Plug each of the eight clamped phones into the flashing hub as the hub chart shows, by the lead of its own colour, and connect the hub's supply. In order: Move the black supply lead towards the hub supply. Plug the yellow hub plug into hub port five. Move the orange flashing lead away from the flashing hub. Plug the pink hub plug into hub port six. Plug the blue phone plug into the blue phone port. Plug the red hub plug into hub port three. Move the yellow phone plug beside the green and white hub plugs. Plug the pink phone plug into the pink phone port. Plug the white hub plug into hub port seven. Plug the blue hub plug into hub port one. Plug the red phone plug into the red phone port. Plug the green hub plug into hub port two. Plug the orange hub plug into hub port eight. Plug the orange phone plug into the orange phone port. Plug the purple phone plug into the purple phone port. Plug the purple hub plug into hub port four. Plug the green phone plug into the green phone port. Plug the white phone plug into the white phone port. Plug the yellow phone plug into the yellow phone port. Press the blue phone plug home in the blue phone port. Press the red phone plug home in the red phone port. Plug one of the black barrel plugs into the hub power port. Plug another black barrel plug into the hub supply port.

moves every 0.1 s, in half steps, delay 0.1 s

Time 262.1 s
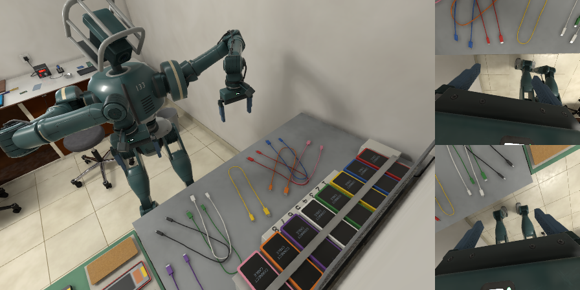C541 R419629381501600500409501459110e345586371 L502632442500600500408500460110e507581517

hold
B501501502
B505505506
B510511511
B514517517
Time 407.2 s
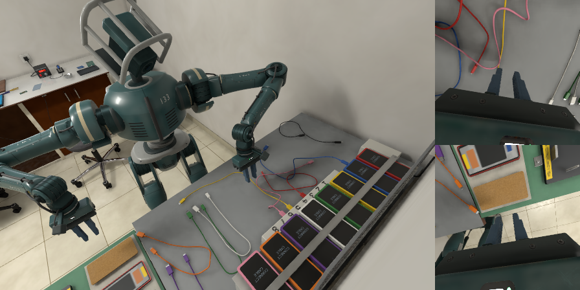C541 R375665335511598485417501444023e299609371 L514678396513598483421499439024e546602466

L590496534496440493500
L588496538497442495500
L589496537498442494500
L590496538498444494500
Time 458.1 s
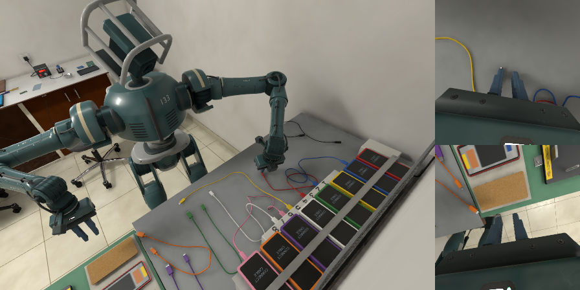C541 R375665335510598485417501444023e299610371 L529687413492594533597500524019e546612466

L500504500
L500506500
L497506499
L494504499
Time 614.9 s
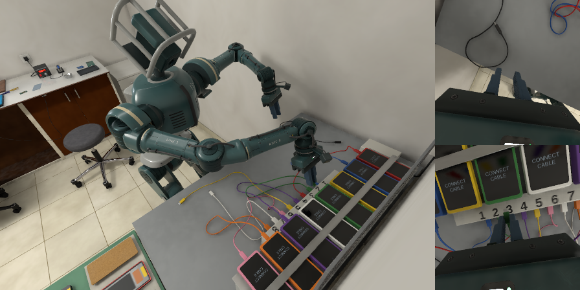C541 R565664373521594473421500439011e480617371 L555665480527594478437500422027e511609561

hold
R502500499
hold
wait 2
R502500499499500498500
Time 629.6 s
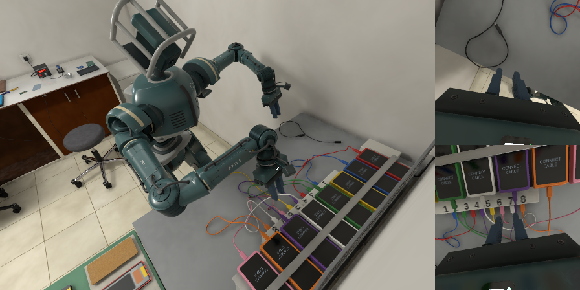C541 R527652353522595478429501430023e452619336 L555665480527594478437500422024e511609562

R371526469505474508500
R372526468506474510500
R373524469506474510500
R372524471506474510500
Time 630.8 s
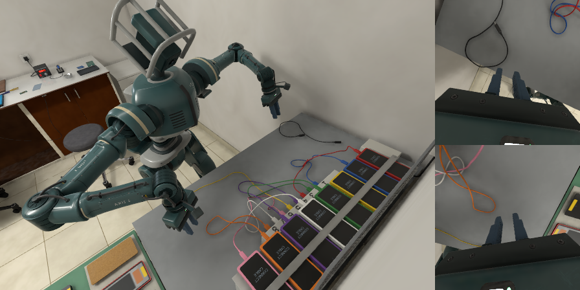C541 R459664337516598493461500408023e376612329 L554665479527594478437500422024e512609561

L462504437500508500500
L445508414500520500500
L437510402500528500500
L435508399500532500500
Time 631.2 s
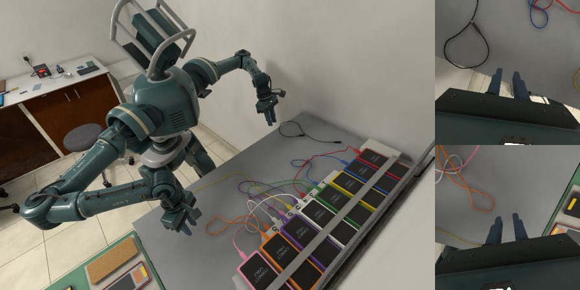C541 R459665336516599493461500408023e376612329 L543666462524594475428500431024e523620551

L434508397500534500500
L433508400500538500500e553548404
L436508403500540500500
L438508404500542500500
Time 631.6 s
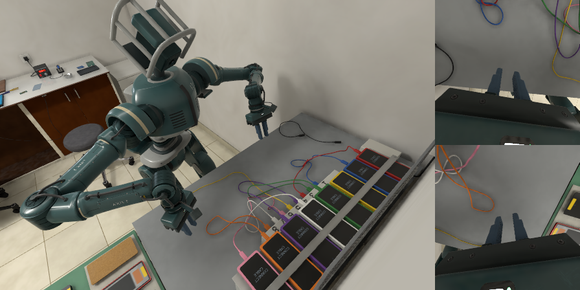C541 R459664336516598493461500408023e376612329 L531667443518594470414500450024e532629535

L433508407500542500500
L429508412498544501500
L420508420498544501500
L414508429500544500500
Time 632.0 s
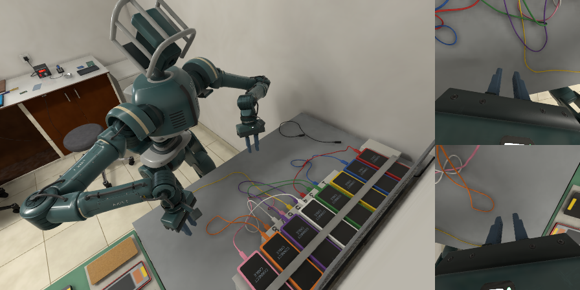C541 R459665336516599493461500408023e376612329 L516669424507594466402500480024e539637513

L408506438500544500500
L404506443500544500500
L400508448500544500500e488508408
L400508448500544500500e484504408
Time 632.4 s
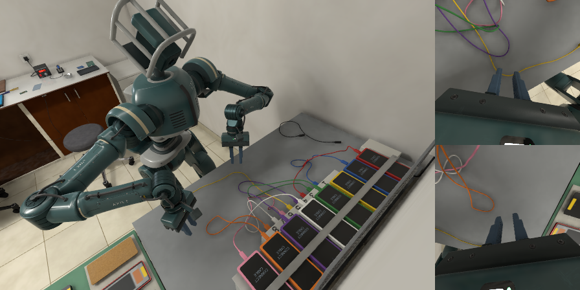C541 R459664336516599493461500408023e376612329 L493671409495594466401501517024e538641487

L400506448500542500500
L397506447499540503500
L396508445499538503500
L395508444500538500500
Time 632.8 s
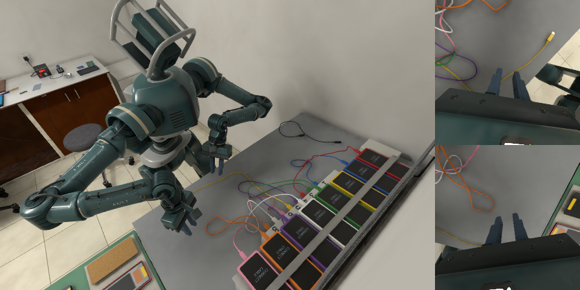C541 R459665336516599493461500408023e376612329 L471673398484594469411500545024e531642466

L393508445500534500500
L394510447500530500500
L407516451498522501500
L425520458498516501500
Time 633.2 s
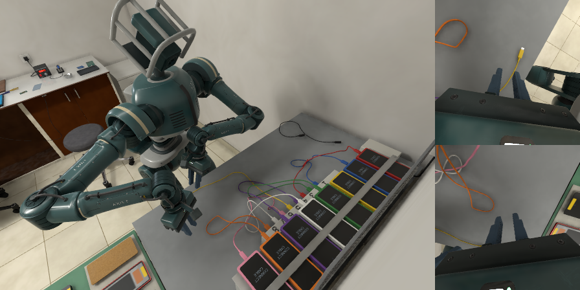C541 R459665336516599493461500408023e376612329 L449675386478594474423500564024e517642447

L454522473
L479518485
L493514493
L498508497
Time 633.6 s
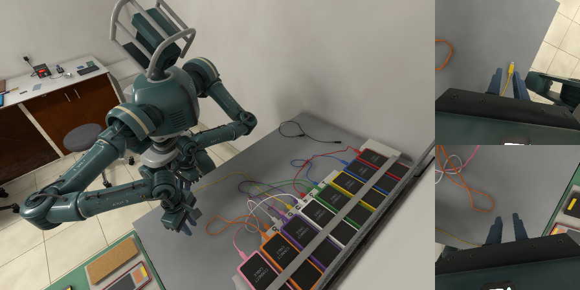C541 R459665336516599493461500408023e376612329 L442679382477594474426500567024e512643443

hold
hold
hold
L491524504500504500500
L483548506502506499500
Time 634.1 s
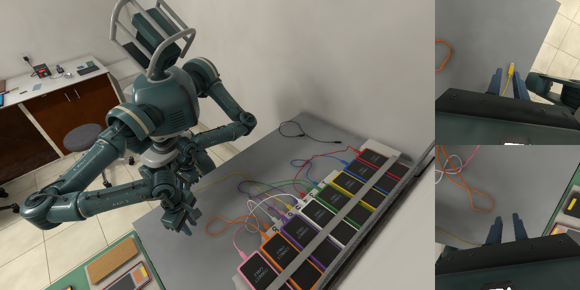C541 R459665336516599493461500408023e376612329 L442680382477594474426500567024e511644443

L484552505502506499500
L492540503500504500500
L497524502
hold
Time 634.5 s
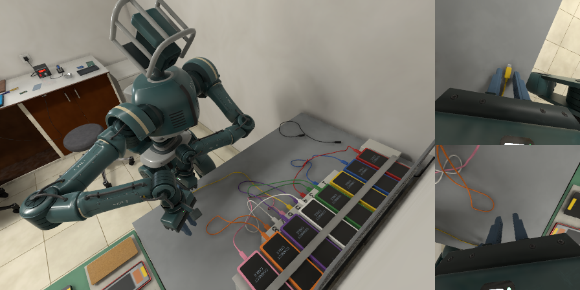C541 R459665336516599493461500408023e376612329 L439689383476594476428500570024e510647444

hold
hold
L502506499
L502510499500502500476
L500508500
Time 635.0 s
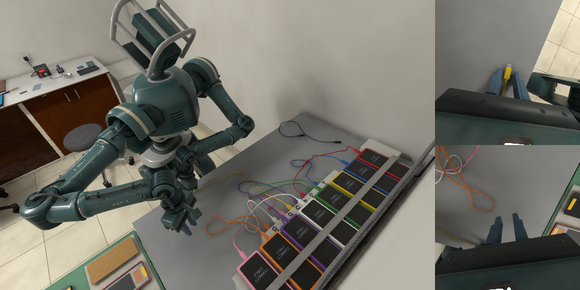C541 R459665336516599493461500408023e376612329 L439690383476594476428500570024e510648445

hold
hold
hold
hold
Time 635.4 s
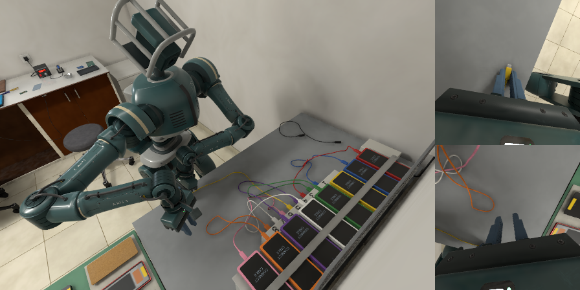C541 R459664337516598493461500408023e376612329 L439691383476594476429500570011e510648445

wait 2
L504482500499498498500
L512454500499496498500
R500500500 L538432504498490501500
L574430507501482502500
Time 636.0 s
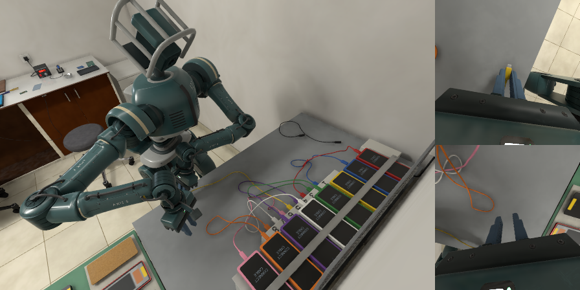C541 R459665336516598493461500408023e376612329 L443682384477594474426501568011e513645445

L598438508501476502500
L610450508500472500500
L614456510500468500500
L614458510500466500500
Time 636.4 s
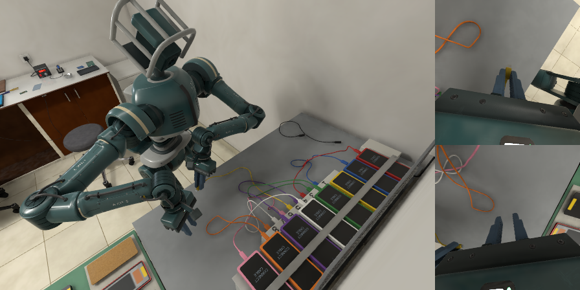C541 R459665336516598493461500408023e376612329 L465670386482594470414500551011e525640455

L612458511502464499500
L611460510502464499500
L611460510500462500500
L611460510500462500500
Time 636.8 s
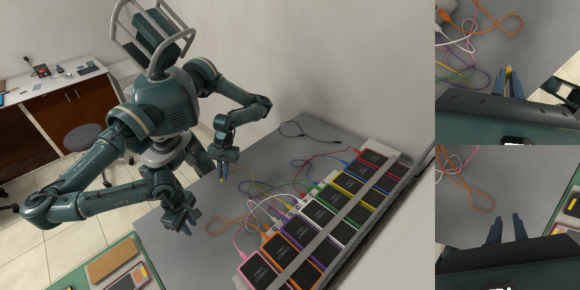C541 R459665336516598493461500408023e376612329 L490662388491594467403500526011e533636466

L609460511500460500500
L609462511502460499500e525468536
L611466510501460497500
L611472510499460498500
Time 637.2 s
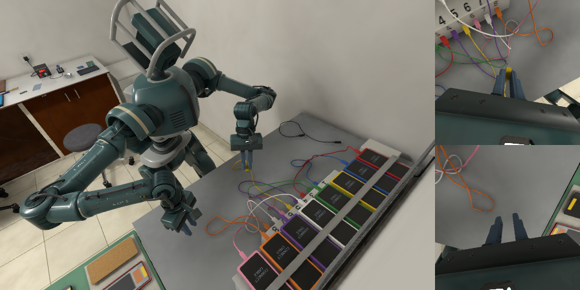C541 R459665336516599493461500408023e376612329 L510654390500594466400500501011e538631472

L614482510500462500500
L616490511500462500500
L619494511500462500500
L619500512499464498500
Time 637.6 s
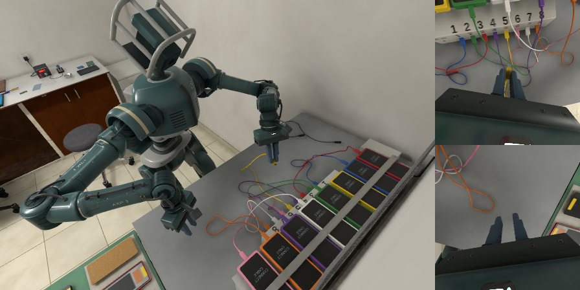C541 R459665336516598493461500408023e376612329 L535651392509594467404500472011e541627478

L619506511499466498500
L619512511500468500500
L615532509500472500500
L606552506501476497500
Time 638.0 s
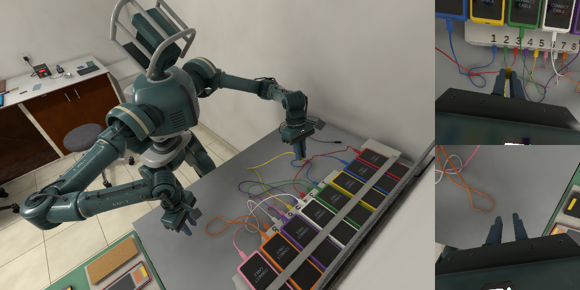C541 R459665336516598493461500408023e376612329 L561652394517594470414499449011e542626481

L590558488501482497500
L569550467501488497500
L544532465
L523512473499498498500
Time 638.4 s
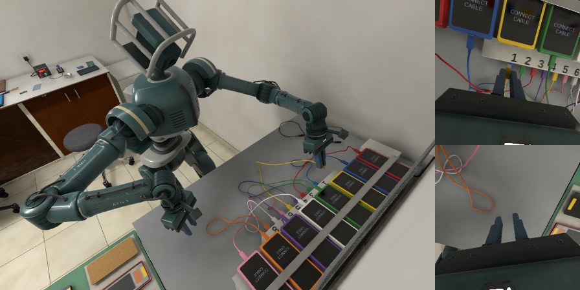C541 R459665336516599493461500408023e376612329 L580664390521594473421500439011e539626473

L511500484
L505500490
L501500494
hold
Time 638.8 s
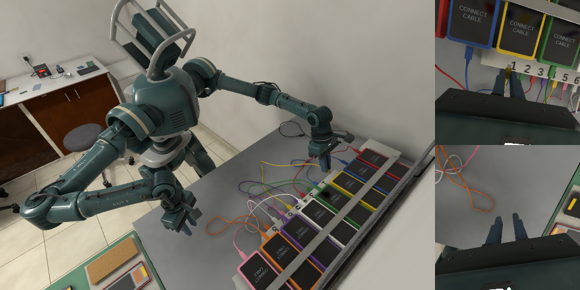C541 R459665336516599493461500408023e376612329 L581664387521594473421500438011e538625470

hold
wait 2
L499502498
L498502494500502500500
L498500489
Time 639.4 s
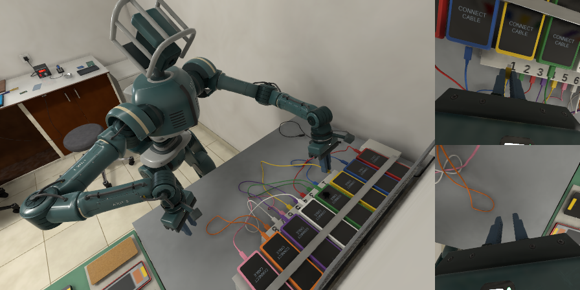C541 R459665336516599493461500408023e376612329 L581664387521594473421500439011e538625470

L498498489501502502500
L501500490
L506500491
L506500491
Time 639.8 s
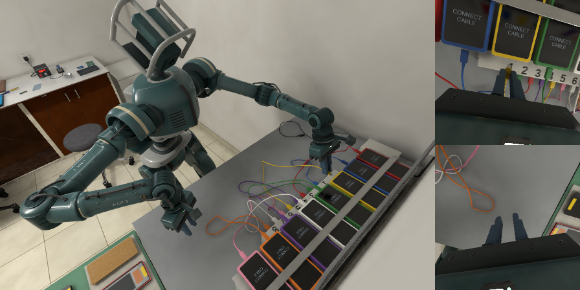C541 R459665336516599493461500408023e376612329 L581664385520594473420499440011e537625467

L506498491
L508498490
L508500490
L506500491
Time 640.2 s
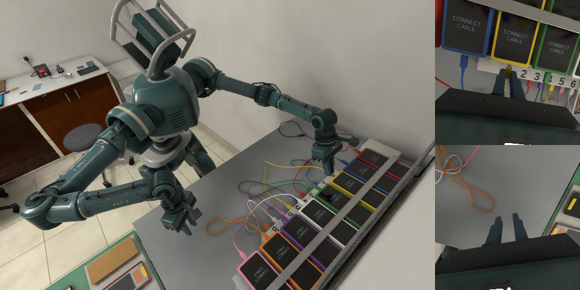C541 R459665336516598493461500408023e376612329 L583664383520594473420499440011e536623464

L508502490
L509502487
L509502485
L511502484
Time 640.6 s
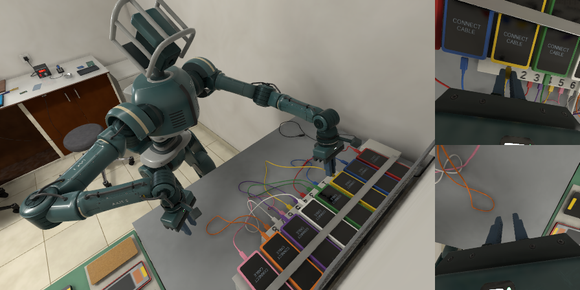C541 R459664337516598493461500408023e376612329 L584664382519595474421500439011e535621460

L509502485
L505502490
L503502493
L501502497
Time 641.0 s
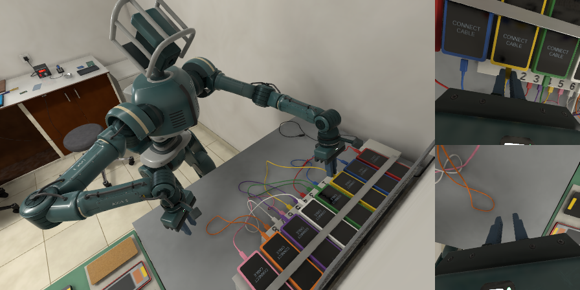C541 R459664337516598493461500408023e376612329 L584664382519595474420500439011e534621459

L497502499
L497502499
hold
hold
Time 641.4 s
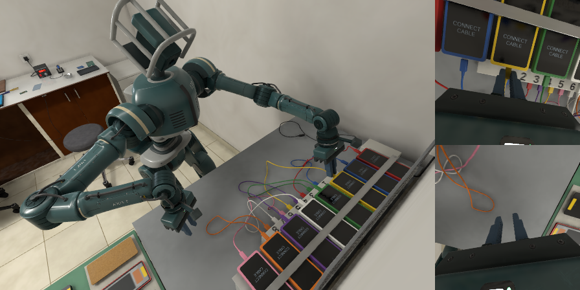C541 R459665336516599493461500408023e376612329 L584664382521594473421500439011e535622461

L497502499500502500512
hold
hold
hold
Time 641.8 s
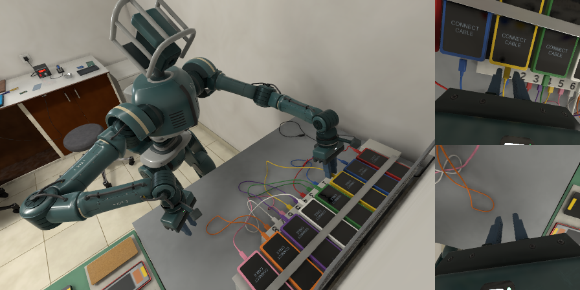C541 R459665336516599493461500408023e376612329 L584664381520594473420500440023e535622461

L501494502
L497476507500498500500
L488458515500496500500e515486526
L466448532500496500500e525492550
L441450549500496500500e529506574
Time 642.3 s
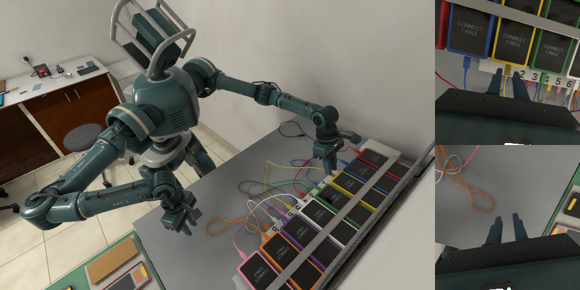C541 R459665336516599493461500408023e376612329 L583659383521594473421500439023e537621464

L420470564500492500500e525522584
L407494569500490500500e518530584
L399506572501488502500
L398512575501486502500
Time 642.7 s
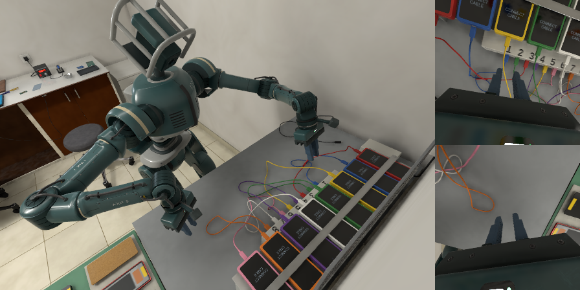C541 R459665336516599493461500408023e376612329 L567653396523594474424500435023e542624481

L398520575501484502500
L398528575501486502500
L399534572501486502500e495526551
L402538570501488502500e498506549
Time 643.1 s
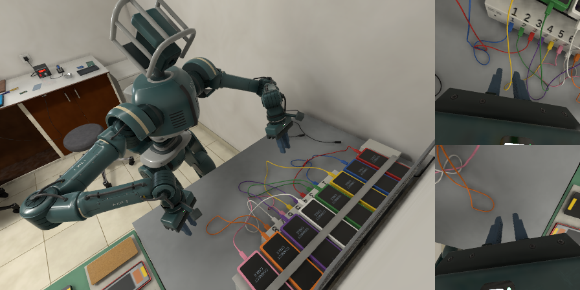C541 R459665336516599493461500408023e376612329 L545656412526594476431500427023e542631495

L415534560501492502500e499502539
L433526548501496502500
L456518531
L474512519501498502500
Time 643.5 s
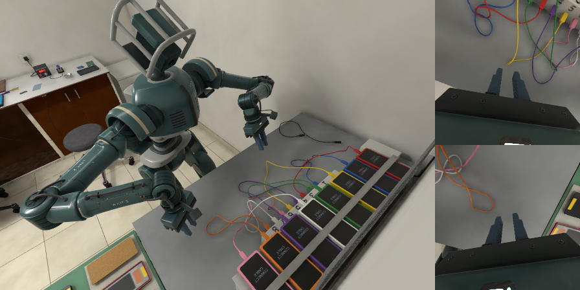C541 R459665336516599493461500408023e376612329 L527663425527593477436500423023e541633503

L487506509e500496504
L493504504e503490505
Le502494503
hold
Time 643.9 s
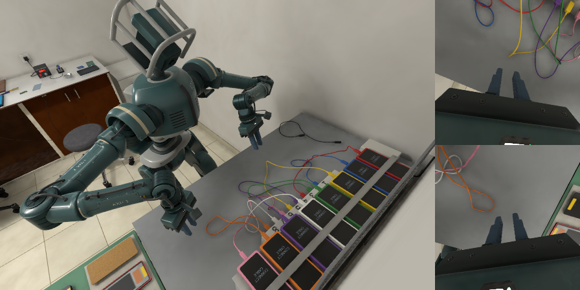C541 R459665336516598493461500408023e376612329 L523665428527594478437500422023e541633505

hold
hold
B501502497
B504508491
B508516483
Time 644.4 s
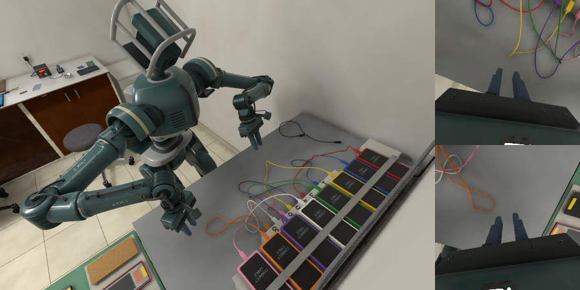C541 R459665337516598493460500408023e376612329 L524665427527594478436500423023e542633505

B512523476
B515528470
B516531467
B517532465
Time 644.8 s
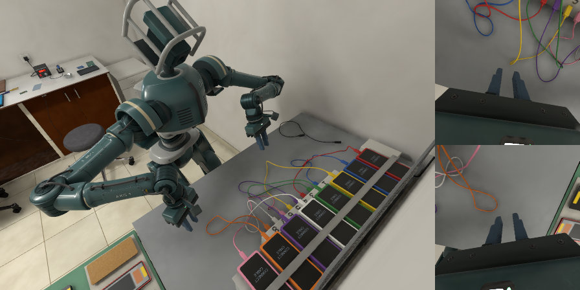C541 R460665340515598492453500412023e376612338 L531665426525594476431500428023e553633502

B516530467
B514527470
B511522476
B508515483
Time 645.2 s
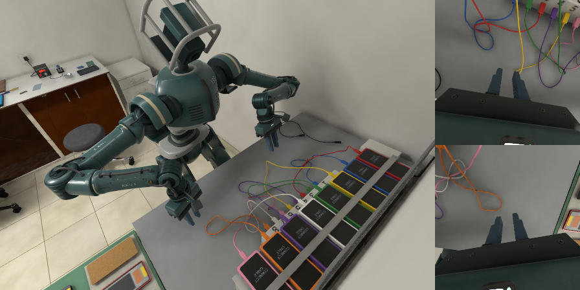C541 R461665345514598490444500417023e378612353 L541665423522594474424500435023e573633495

B504507492
hold
hold
hold
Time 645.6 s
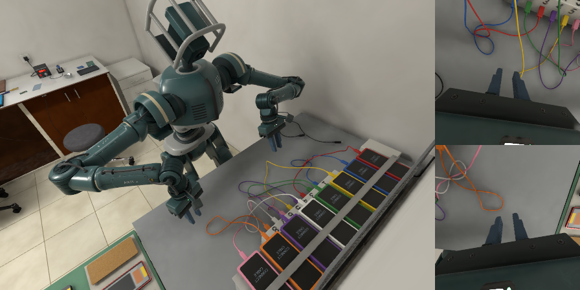C541 R461665346514599490443500418023e378612355 L543665422522594473423500437023e575633494

hold
L520498492
L543494484
L573488471
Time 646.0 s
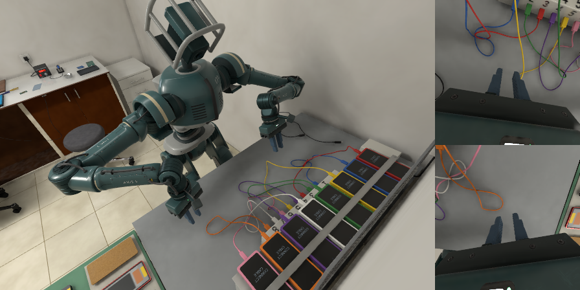C541 R461665346514598490443500418023e378612355 L545664421522594473423500436023e575633495

L597486462500502500500
L614484456
L621482452500504500500
L622482451
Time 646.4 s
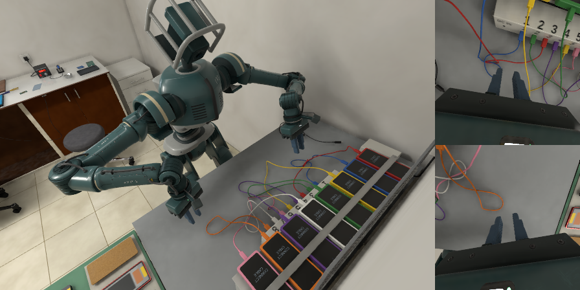C541 R461665346514598490443500418023e378612355 L570661411521594473422500438023e577628496

L620482451499504499500
L604484458e502478470
L585486467e500480472
L558490477e499486476
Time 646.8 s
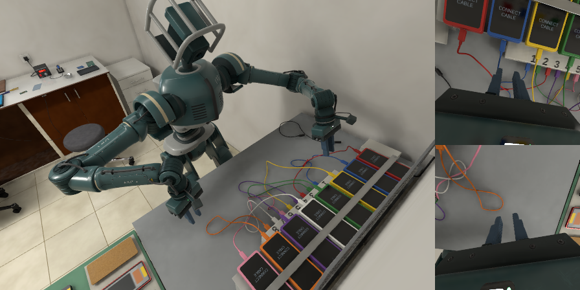C541 R461665346514599490443500418023e378612355 L590658403521594473421500439023e577625492

L533496485
L516498493
L509498497500500500500
hold
